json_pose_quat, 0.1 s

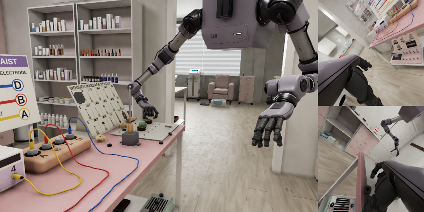R 89 -526 779, 9 24 -97, -9 97 23, 30, tips 15 15 109, 24 77 110, 5 44 74, -11 40 66, -27 38 59. L 292 316 897, 20 14 -97, -97 19 -17, 96, tips 15 12 123, 26 -105 124, 5 -106 125, -16 -106 122, -40 -102 103. Base. Camera 1018 603 1141, -65 -74 -18, -75 66 1
{"right": {"position": [0.089, -0.526, 0.779], "rotation": [0.048, -0.041, 0.991, 0.120], "gripper": 0.030, "thumb": [0.015, 0.015, 0.109], "index": [0.024, 0.077, 0.110], "middle": [0.005, 0.044, 0.074], "ring": [-0.011, 0.040, 0.066], "little": [-0.027, 0.038, 0.059]}, "left": {"position": [0.292, 0.316, 0.897], "rotation": [0.125, -0.635, 0.763, -0.010], "gripper": 0.096, "thumb": [0.015, 0.012, 0.123], "index": [0.026, -0.105, 0.124], "middle": [0.005, -0.106, 0.125], "ring": [-0.016, -0.106, 0.122], "little": [-0.040, -0.102, 0.103]}, "base": [0.000, 0.000, 0.000]}

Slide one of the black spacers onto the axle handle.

{"right": {"position": [0.089, -0.527, 0.768], "rotation": [0.045, -0.041, 0.991, 0.117], "gripper": 0.024, "thumb": [0.015, 0.020, 0.108], "index": [0.024, 0.072, 0.109]}}
